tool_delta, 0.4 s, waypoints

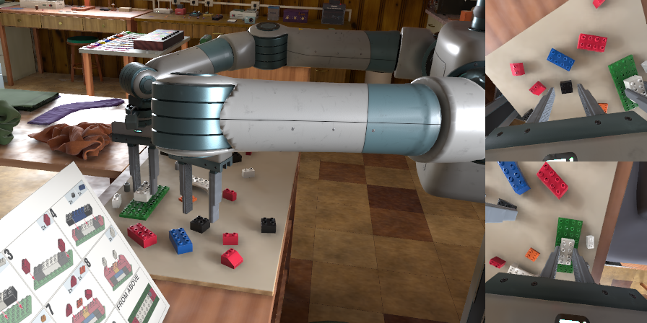R -213 528 1021, 0 100 0, -98 0 20, 30. L -73 524 909, 0 100 1, -86 0 51, 58. Base. Camera 580, 1 41 91, 100 -3 0

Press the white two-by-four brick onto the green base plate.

R498502512500501500470 L500499500500501500500 B500500500
